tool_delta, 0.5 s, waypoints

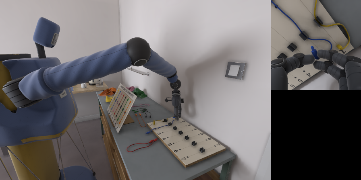R 317 491 870, 12 99 -5, 40 0 92, 1, tips 0 -15 158, 15 12 160, -15 5 159. Base. Camera 566, 0 29 96, 100 1 0

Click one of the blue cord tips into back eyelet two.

R502524494488484432499t500501500i500497499m500499499 B500500500
